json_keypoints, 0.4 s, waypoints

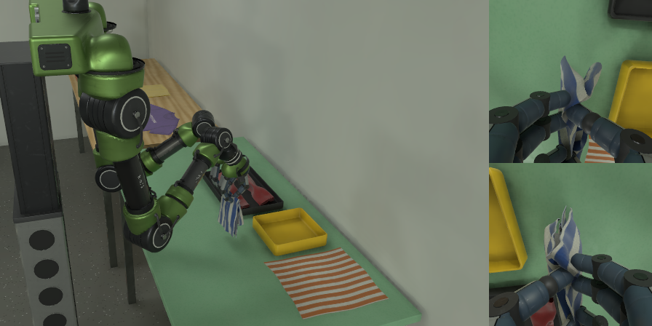R 465 28 187, -2 13 -99, -100 -1 2, 0, tips 0 -6 143, 12 9 144, -12 7 145. L 463 100 187, -2 -12 -99, 100 0 -2, 0, tips 0 4 143, 12 -9 145, -12 -7 146. Base. Camera -43 -1377 1014, 33 84 -43, 94 -35 3
{"right": {"points": [467.3, 12.3, 306.2, 474.7, 27.7, 187.0, 454.7, 27.5, 187.4], "thumb": [0.0, -5.6, 142.6], "index": [11.5, 8.9, 144.4], "middle": [-11.5, 7.3, 144.6]}, "left": {"points": [465.3, 114.9, 306.2, 473.2, 100.4, 186.9, 453.2, 100.4, 187.3], "thumb": [0.0, 4.5, 142.9], "index": [11.5, -8.5, 144.9], "middle": [-11.5, -7.1, 145.6]}, "base": [0.0, 0.0, 0.000]}

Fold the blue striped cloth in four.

{"right": {"points": [465.9, 18.0, 306.7, 473.5, 32.7, 187.4, 453.5, 32.5, 187.8], "thumb": [0.0, 3.2, 138.2], "index": [11.5, 2.5, 142.1], "middle": [-11.5, -0.5, 141.3]}, "left": {"points": [464.0, 120.8, 306.2, 472.1, 105.7, 187.1, 452.1, 105.6, 187.4], "thumb": [0.0, -4.6, 138.3], "index": [11.5, -1.1, 142.0], "middle": [-11.5, 2.2, 141.3]}, "base": [-0.6, 1.8, -0.001]}
